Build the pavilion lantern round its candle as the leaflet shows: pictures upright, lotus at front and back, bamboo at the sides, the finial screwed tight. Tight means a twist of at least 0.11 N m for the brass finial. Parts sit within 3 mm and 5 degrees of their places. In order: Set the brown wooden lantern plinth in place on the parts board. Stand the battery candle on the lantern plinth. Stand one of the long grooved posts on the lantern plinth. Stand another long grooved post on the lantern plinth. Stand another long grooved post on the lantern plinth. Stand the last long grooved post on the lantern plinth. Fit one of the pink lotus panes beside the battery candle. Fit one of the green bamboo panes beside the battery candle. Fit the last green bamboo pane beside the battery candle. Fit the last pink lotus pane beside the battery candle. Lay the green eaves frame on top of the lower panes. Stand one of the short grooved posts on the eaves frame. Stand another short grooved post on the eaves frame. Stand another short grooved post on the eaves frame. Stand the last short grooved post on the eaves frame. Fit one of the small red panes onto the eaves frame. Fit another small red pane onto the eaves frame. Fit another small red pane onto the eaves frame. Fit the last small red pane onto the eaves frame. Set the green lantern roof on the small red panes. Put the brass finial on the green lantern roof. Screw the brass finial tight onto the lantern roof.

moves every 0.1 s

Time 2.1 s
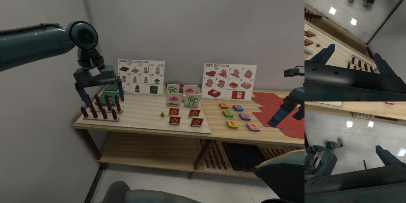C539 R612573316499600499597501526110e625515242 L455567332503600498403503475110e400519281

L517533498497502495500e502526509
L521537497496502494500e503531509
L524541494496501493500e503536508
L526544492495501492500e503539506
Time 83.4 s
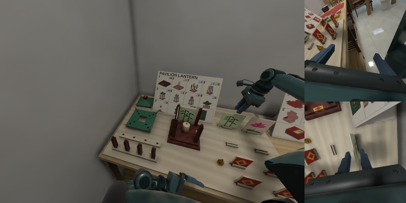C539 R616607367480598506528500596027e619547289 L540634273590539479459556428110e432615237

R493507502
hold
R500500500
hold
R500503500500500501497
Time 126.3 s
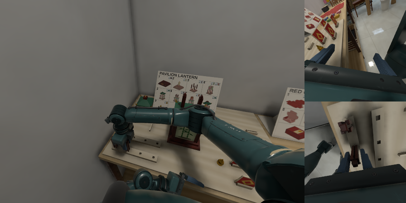C539 R465630325499600499528501596028e541573319 L539634273590539479459555428110e432615237

hold
hold
R500497500
R501485500e501490505
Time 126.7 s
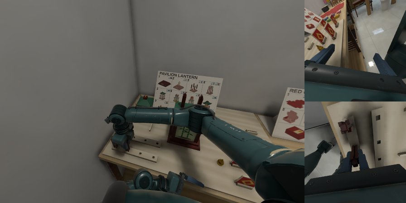C539 R465630325499600499527501596018e541572319 L539634273590539479459555428110e432615237

R503472500
R514464501
R526462502
R537466503
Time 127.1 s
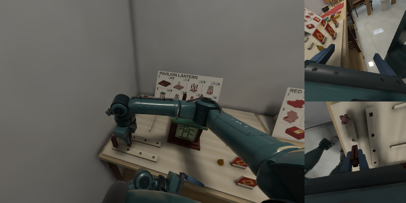C539 R471616326499600500528501596018e547566322 L540634273590539479459555428110e432615237

R542471502
R544474502
R544475503
R545475503
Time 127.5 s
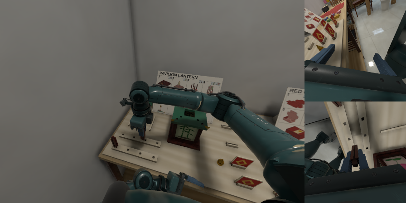C539 R489604327499600500528500596018e564561323 L539634273590539479459555428110e432615237

R545475502e541477496
R545475502e544472493
R545474503e542477489
R545475503e540485485
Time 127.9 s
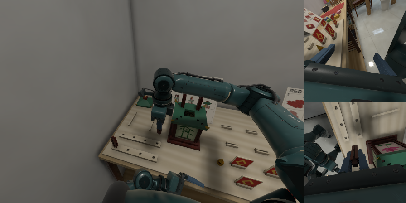C539 R508593328499600500528500596018e582552320 L539634273590539479459556428110e432615237

R545475503e537486483
R546478505
R546480508
R547485512
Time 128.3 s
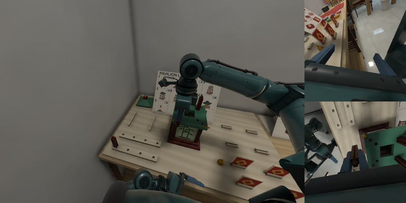C539 R528584331499600499527501596018e598547311 L539634273590539479459555428110e432615237

R547491516
R546499520500500499500
R542505523
R532509520
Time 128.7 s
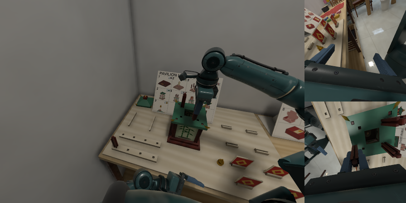C539 R547582339500600499527501596018e609546302 L539634273590539479459555428110e432615237

R522510514
R511507507
hold
hold
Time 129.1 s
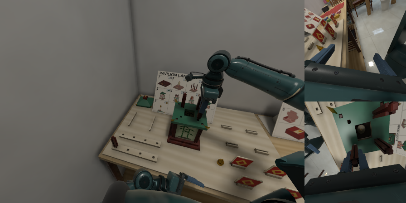C539 R553585343500600499527501596018e612546299 L539634273590539479459555428110e432615237

R499500500
hold
R500500500
R500501500
R500504500
R500507500500499501500
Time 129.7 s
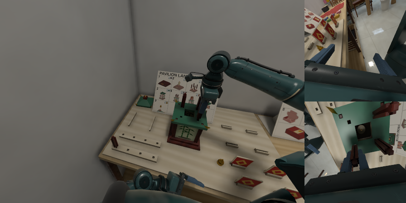C539 R552586343500600500527500596018e612546299 L539634273590539479459555428110e432615237

R500508500
R501509500500500500500
R500509500
R500507500
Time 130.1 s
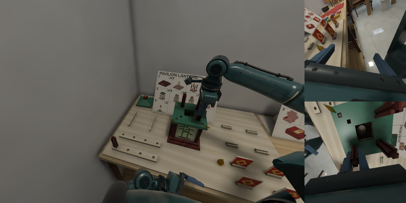C539 R553590343500600499527501596018e612547298 L539634273590539479459555428110e432615237

hold
hold
R500501500
hold
R500501500500500500511
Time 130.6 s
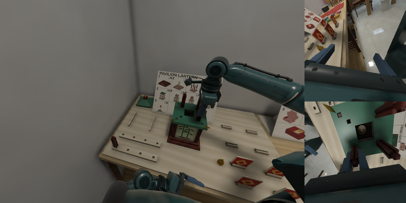C539 R553590343500600500527501596019e612547298 L540634273590539479459555428110e432615237

hold
hold
hold
R500492500
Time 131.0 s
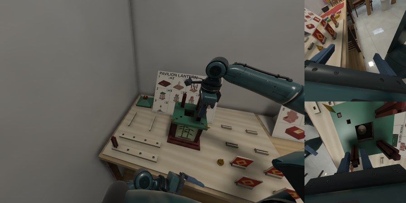C539 R553590343500600499527501596029e612547298 L539634273590539479459555428110e432615237

R500476500
R497462500501503501500e497488505
R491454500501507501500e493484510
R480460498502512501503
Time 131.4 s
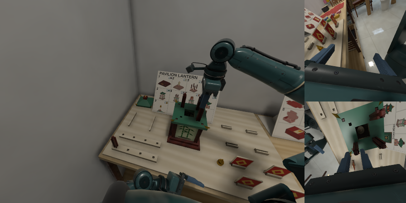C539 R550574343499600501534500594030e610543301 L539634273590539479459555428110e432615237

R465474497502516501500e480488521 Le500500500
R454488496502518501500e475490524
R450498496503518502500e472493524
R450506495503519502500e472496522
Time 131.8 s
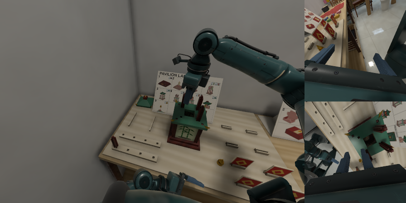C539 R531570341498600505557497582032e601539310 L540634273590539479459555428110e432615237

R452512495503519502500e470498521
R452517496503519502503
R453519496503519502500
R455521496503519502500
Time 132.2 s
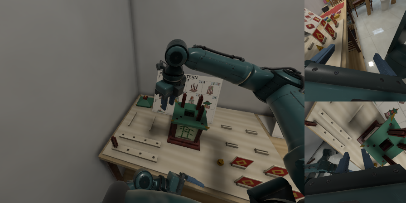C539 R511577339498599510577495563035e586539319 L540634273590539479459555428110e432615237

R456523496503519502500
R455524496503518502500
R456524496503518502500
R456524496504519503500
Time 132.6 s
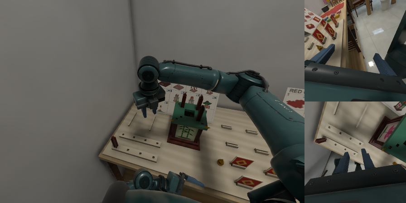C539 R492587337499599515592495539035e569544325 L540634273590539479459555428110e432615237

R457524496504519503503e459509506
R457524495503519502500e457507504
R457524496503518502500e455509501
R457524496503518502500
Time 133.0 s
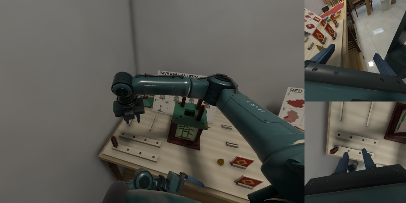C539 R474597335501598520599496513038e551547326 L540633273590539479459555428110e432616237

R457524496503519502500
R457525495503519502500
R456525495504518502500
R462523496504517502503
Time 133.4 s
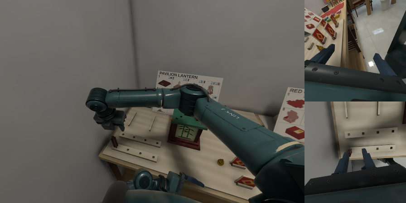C539 R455608332505597523599498485038e530553322 L540633273590539479459555428110e432615237

R471522497503514502500
R483516499502510502500
R493508500
hold
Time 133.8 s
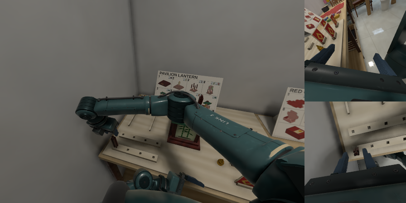C539 R449613332506597525596501473041e521557318 L540633273590539479459555428110e432615237

R500500500
hold
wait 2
R500519500499500500496
R500536500499500500488
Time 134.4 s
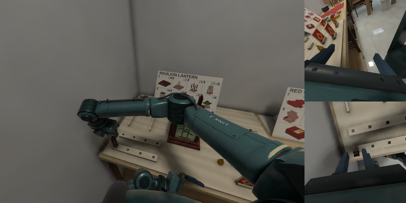C539 R449619332506597524596500473033e521559318 L539633273590539479459555428110e432615237

R500540500e497516494
R500531500
R501518500
hold
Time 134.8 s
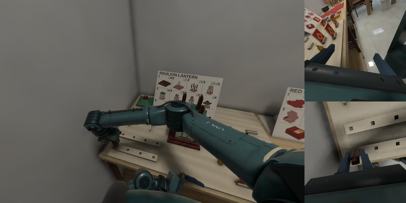C539 R449630332506597524596500473029e520564315 L539634273590539479459555428110e432615237

hold
R500500500500500500471
hold
hold
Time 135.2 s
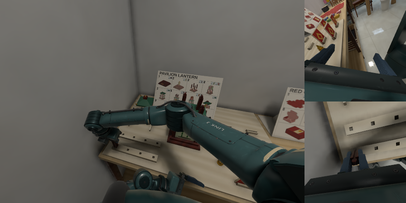C539 R449630332506597524596500473018e520564315 L539634273590539479459555428110e432615237

hold
R500497500
R501485500
R505473502
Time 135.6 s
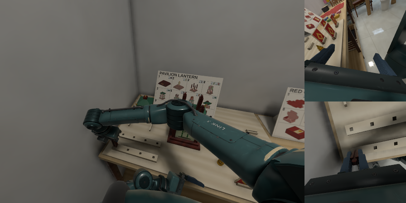C539 R449625332506597524596501473018e521563316 L540633273590539479459555428110e432615237

R519468507
R532468511
R539469514e539482517
R540470514
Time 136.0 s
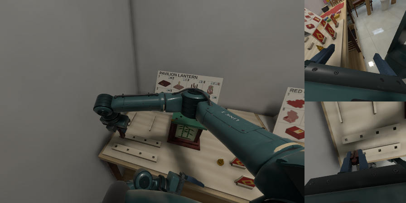C539 R463612337506597524596501473018e533557322 L539633273590539479459555428110e432615237

R541471514
R541471514
R541471515
R540471514
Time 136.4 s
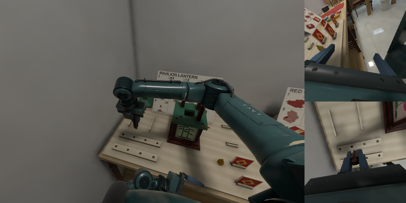C539 R480600343506597524596501473018e550551326 L539633273590539479459555428110e432615237

R540471514e536482501
R540471514
R541471514
R541473513
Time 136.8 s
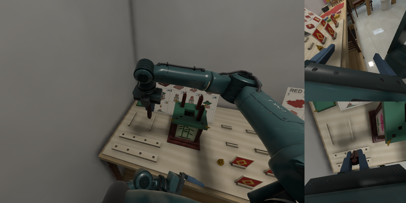C539 R497587349506597524596501474018e566544325 L539633273590539479459555428110e432615237

R543474512
R545478509
R548483505
R549489500e542494482
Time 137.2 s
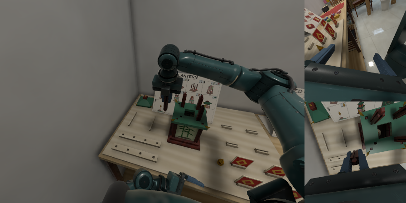C539 R517579352506597524596500474018e582541321 L539633273590539479459555428110e432615237

R549497496
R546506493
R533516494
R518520497
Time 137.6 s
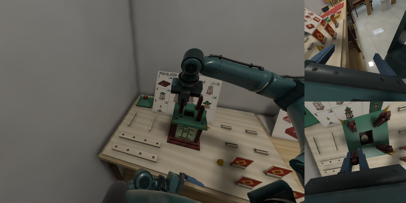C539 R533583350506597524596501473018e598542312 L539634273590539479459555428110e432615237

R507515499
hold
hold
hold
R500502500
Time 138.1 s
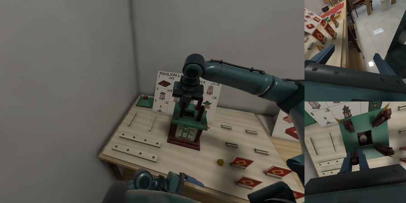C539 R534585350506597524596500473018e600544310 L539634273590539479459555428110e432615237

R500504499
R500507499
R500508500501501500500
R500509500
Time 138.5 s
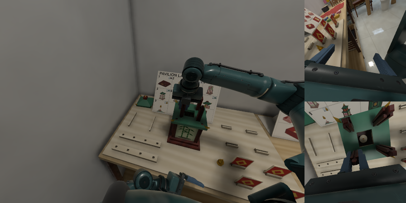C539 R534588350507597525596500473018e600545310 L539634273590539479459555428110e432615237

R500509500500500500500
R500506500
hold
hold
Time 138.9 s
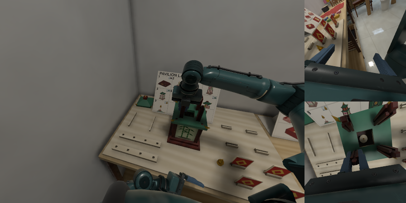C539 R534590350507597524596500473018e600546310 L540634273590539479459556428110e432615237

R500501500500500500511
hold
hold
hold
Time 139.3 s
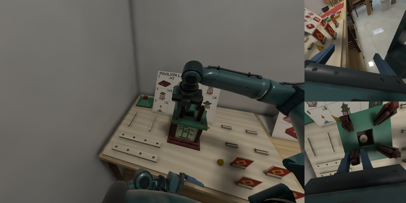C539 R534591350507597524596500473029e600546310 L539634273590539479459555428110e432615237

R500491500
R500476500
R501463500500497500500
R503456498500493500500e501481500 Le500501500
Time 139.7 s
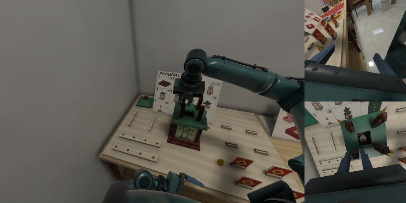C539 R534579350506597525597500476029e600543310 L540634273590539479459555428110e432615237

R509460493500489500500
R519470485499484499500
R527485480499482499500
R532499478499481500500
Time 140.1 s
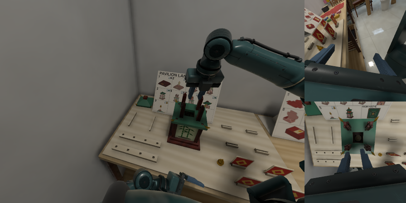C539 R543569343501597525600500499029e607538304 L539634273590539479459555428110e432615237

R532511478499481500500
R531518479499481499500
R530522481499481499500
R529524482499482500500
